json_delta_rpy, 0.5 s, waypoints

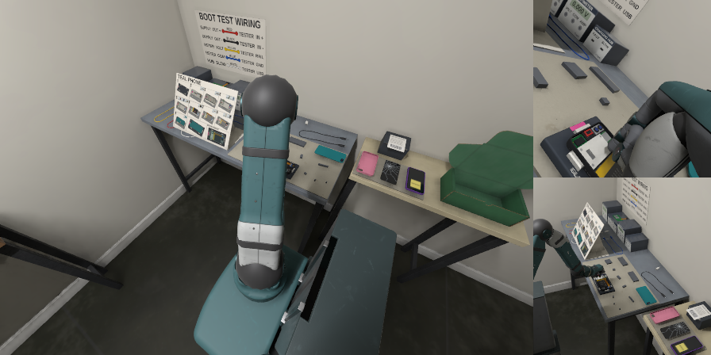R 291 -471 899, 19 -29 -94, 32 -89 34, 0, tips 21 44 81, 17 48 125, 6 43 74. Base. Head -59 50. Camera -21 107 1540, 33 -55 -77, -86 -51 0

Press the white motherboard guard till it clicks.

{"arm": {"position": {"x": 10.3, "y": 1.7, "z": -15.9}, "rotation": {"roll": 0.3, "pitch": -0.7, "yaw": 0.5}, "thumb": {"thumb_x": -0.1, "thumb_y": -0.1, "thumb_z": -0.1}, "index": {"index_x": -0.1, "index_y": -0.2, "index_z": 0.1}, "middle": {"middle_x": -0.1, "middle_y": -0.3, "middle_z": 0.7}}, "base": {"forward": 0.1, "left": 0.0, "turn_left": 0.0}, "head": {"pan": 0.1, "tilt": 0.1}}
